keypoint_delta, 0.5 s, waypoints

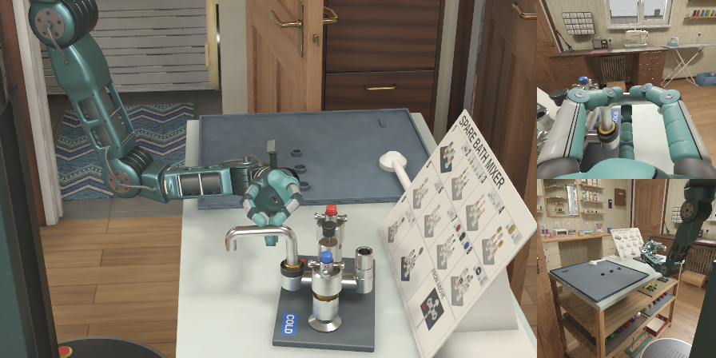R -5 800 1286, -8 0 -100, -84 53 7, 17, tips 0 -14 148, 12 7 149, -19 11 152. Base. Camera 956, 0 48 88, 100 1 0

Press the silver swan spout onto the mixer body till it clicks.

R507499500480511501507492500t500514492i477487483m533481477 B500500500
